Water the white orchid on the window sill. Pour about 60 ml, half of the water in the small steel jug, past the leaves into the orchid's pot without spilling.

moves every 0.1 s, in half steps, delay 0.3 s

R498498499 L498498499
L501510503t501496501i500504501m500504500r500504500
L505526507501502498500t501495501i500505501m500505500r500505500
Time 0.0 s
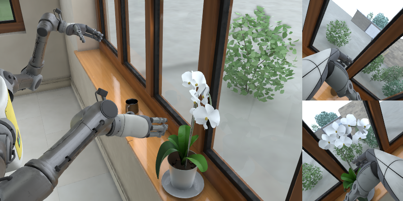C531 R498632445521546586596509472104t509490633i525612635m507613635r489613631e428608330 L429618610575536445445487417103t509510633i525388635m507387635r489387631e338677609

L513552514500504496500i500505500m500505500r500505500
L519574519500506496500t500489501i500505501
L526594524500508496500t500500499i500499500
L527600527501508494500t500495500i500503500m500503500
L528604528501508494500t499505499i500499499m500501500
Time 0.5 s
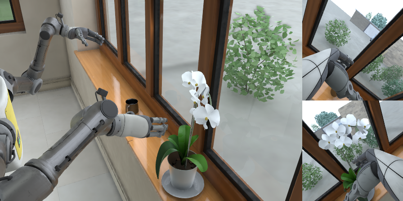C531 R499632445521546586595509472104t509490633i525612635m507613635r489613631e428608330 L432630614574535442442488419090t510500635i525395636m506393635r489392631e337685605

L528604528501506494500m500499500e509562453
L528604528499506493500e512556455
L528604528499508493500m500499500e510548458
L527604527501508494500e511538465
L527604527500506496500e514532469
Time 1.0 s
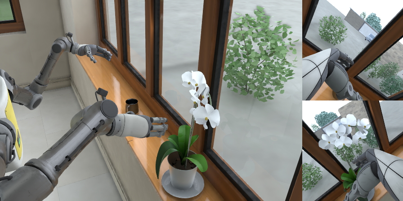C531 R499632445521546586595509472104t509490633i525612635m507613635r489613631e428608330 L440657621571531437435492424094t510504634i525394635m506393635r489393631e338702593

L528604528500506496500e518526473
L528602528501506494500e523520478
L528602528501506494500e527514482
L528604528501506494500e531510487
L528600528502506496500e537504494
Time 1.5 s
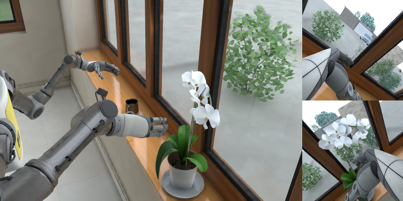C531 R499632445521546586595509472104t509490633i525612635m507613635r489613631e428608330 L447682627568527432430496429095t510505634i525394635m506393635r489393631e342709586

L527596527502506496500
L520580522502506496500
L514558516
L509532509501502498500
L503512504
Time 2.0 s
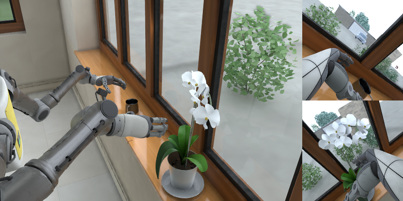C531 R499632445521546586595509472104t509490633i525612635m507613635r489613631e428608330 L455709634564524427425500434095t510505634i525394635m506393635r489393631e351710584

hold
hold
L498498499
hold
hold
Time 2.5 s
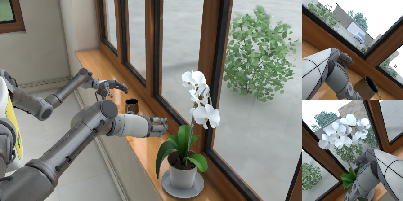C531 R499632445521546586595509472104t509490633i525612635m507613635r489613631e428608330 L455712635564524427425500434095t510505634i525394635m506393635r489393631e353709585

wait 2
L505502489
L519510476
L534522459500498500500
L546528445
L553530435
L555524436
L548516446
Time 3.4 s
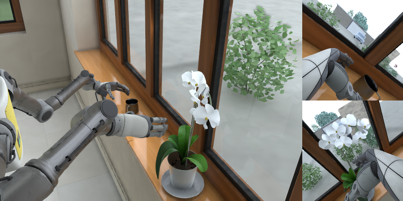C531 R499632445521546586595509472104t509490633i525612635m507613635r489613631e428608330 L462716628564524427425500434095t510505634i525394635m506393635r489393631e355713580

L538508457
L526504466
L519502476
L509500487
hold
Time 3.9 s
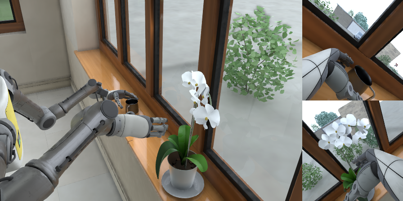C531 R499632445521546586595509472104t509490633i525612635m507613635r489613631e428608330 L473720616564524427425500434095t510505634i525394635m506393635r489393631e360717572

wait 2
Lt501497500i500504500m500503500r500504500
Lt501495500i500505500m500505500r500505500
Lt501495500i500505500m500505500r500505500
Lt501495500i500505500m500505500r500505500
Lt501495500i500505500m500505500r500505500
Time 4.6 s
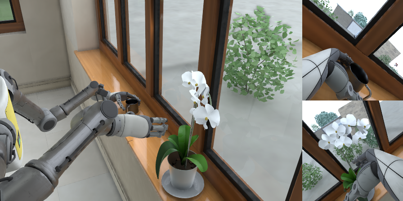C531 R499632445521546586595509472104t509490633i525612635m507613635r489613631e428608330 L475720613564524427425500434088t510502634i525397635m506396635r489396631e361718571

Lt501495500i500505500m500505500r500505500
Lt501495500i500505500m500505500r500505500
Lt501495500i500505500m500505500r500505500
Lt501495500i500505500m500505500r500505500
Lt501495500i500505500m500499500r500505500
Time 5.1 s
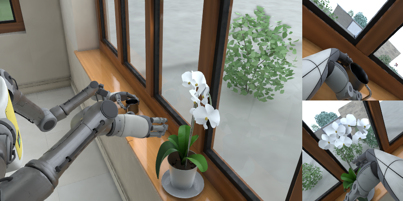C531 R499632445521546586595509472104t509490633i525612635m507613635r489613631e428608330 L475720613564524427425500434075t511495634i525404635m506403635r489403631e361718571

Lt500499500i500501500m500501500r500501500
Lt500490500i500504500m500503500r500501500
Lt501482499i499509500m500506499r500502500
Lt501476498i499512499m500507499r500503500
L498488499t501477498r500504500
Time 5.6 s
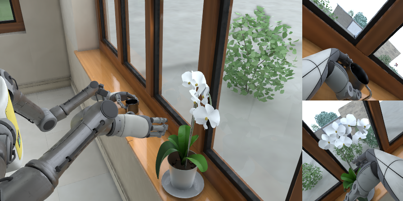C531 R499632445521546586595509472104t509490633i525612635m507613635r489613631e428608330 L475720613564524427425500434068t512492634i525409635m506406635r489406631e361718571

L498472499t501476497i499513499m500507499
L501446494t501476497
R496498498 L503424481t501476497
L508418457500502500500t501477497
L511426429t501477497e508512475
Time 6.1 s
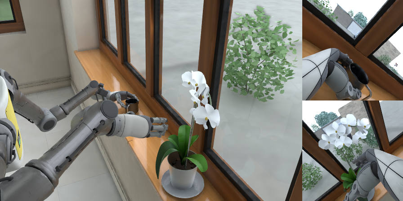C531 R499632445521546586595509472104t509490633i525612635m507613635r489613631e428608330 L475715613564524428425500434066t512490634i524410635m506406635r489407631e361717572

L516438412t501477497
L517442405t501477497
L518444404t501477497
L517444405499504497500t501477497
L517444405t501477497
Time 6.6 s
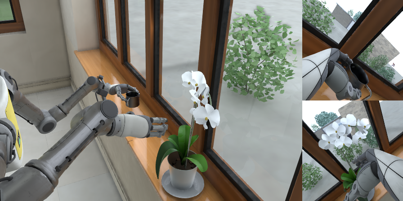C531 R499632445521546586595509472104t509490633i525612635m507613635r489613631e428608330 L478699598564525427425500434066t512490634i524410635m506407635r489407631e362721565

L517444405t501477497i500512499e536510456
L517444405t501477497e530504468
L517444405500502500500t501477497e523498485
L517444405t501477497e521494499
L517444405t501477498e523492503
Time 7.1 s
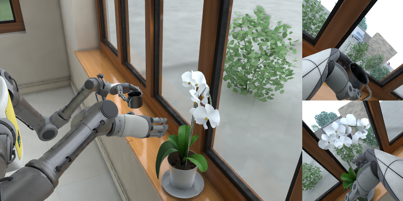C531 R499632445521546586595509472104t509490633i525612635m507613635r489613631e428608330 L482685573563524427424500435066t512490634i525410635m506406635r489407631e368724555

L517444405t501477498e525486508
L517444405498504499500t501477497e536486500
L519450406t501476497e542482501
L521456403498504504500t500476497e547476509
L524464400498502508500t500476497e554470509
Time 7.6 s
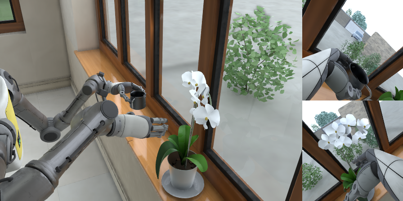C531 R499632445521546586595509472104t509490633i525612635m507613635r489613631e428608330 L488670546563525426424500435066t512490634i525410635m506407635r489407631e375721555

L530472398498502513500t500476497e563464510
L532480397496502516500t500476497e567456510
L532482397498502517500t500476497e572452505
L531482399498502517500t500476497e574446504
L532480397498502517500t500476497e577438503
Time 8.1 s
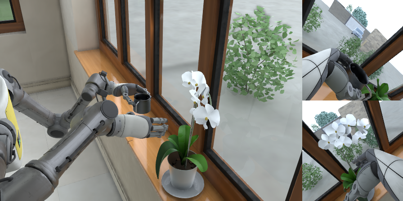C531 R499632445521546586595509472104t509490633i525612635m507613635r489613631e428608330 L494662522560528425423493437066t512490634i525410635m507407635r489407631e389713556

L532480397496502516500t500477497e579426509
L531482399496502516500t500477497e579422500
L533482400498502517500t500476497i499512499e579416495
L532480397498502517500t500476497e580402494
L531480399498500517500t500477497e577392495
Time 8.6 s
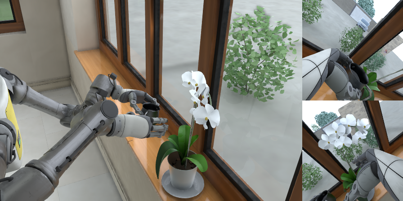C531 R499632445521546586595509472104t509490633i525612635m507613635r489613631e428608330 L503659495554534423424480438066t512490634i525410635m507407635r489407631e409697557

L530482407499500515500t500477497e570392486
L525484421498502513500t500477497e554420469
L517486441497502510500t500477498e537450463
L509490464498500508500t500477498
Lt500477497
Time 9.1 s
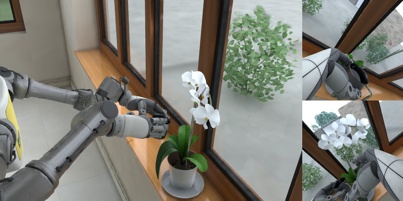C531 R499632445521546586595509472104t509490633i525612635m507613635r489613631e428608330 L512655467548541422428468439066t512490634i525410635m507407635r489407631e427673552

L498496499t500476497
Lt500476497
Lt500477497
Lt500477497
Lt500477497
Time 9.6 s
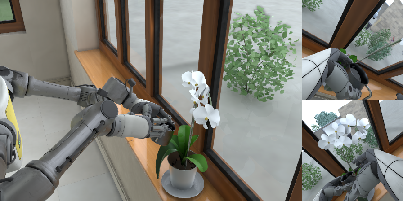C531 R499632445521546586595509472104t509490633i525612635m507613635r489613631e428608330 L514654463546542422429465439066t512490634i525410635m507407635r489407631e429670549

L495496502t500477497
Lt500477497
Lt500477497
L497496501t500477497
Lt500477497
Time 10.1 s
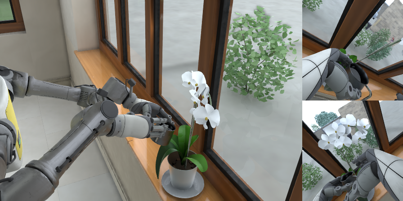C531 R499632445521546586595509472104t509490633i525612635m507613635r489613631e428608330 L514654463546542422429465439066t512490634i525410635m507407635r489407631e429670549

Lt500477497
L502500501499500506500t500477497
L510504503498500513500t500477497
L519510503497500519500t500477497
L522514505496500525500t500477497
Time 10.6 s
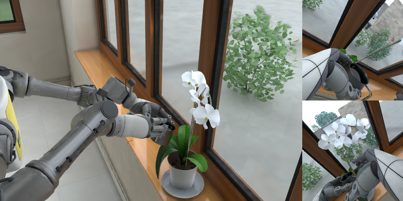C531 R499632445521546586595509472104t509490633i525612635m507613635r489613631e428608330 L514654463546543422430464439066t512490634i525410635m507407635r489407631e429670548

L524516506496500529500t500477497
L522514505496500529500t502475497i499514499m500509499
L517510502495500527500t502475497
L512504504497500528500t502475497
L507500504496500529500t502475497
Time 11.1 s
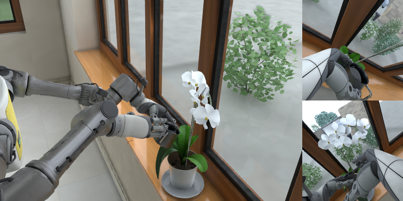C531 R499632445521546586595509472104t509490633i525612635m507613635r489613631e428608330 L519659463536548420438449441066t512490634i525410635m507407635r489407631e433664544

L503498504495498531500t502475497
L499498502496500529500t502475497
L497498501498500526500t502475497e514460482
L496498500497500523500t502475497e510456494
L495498502496500521500t502475497e511456497
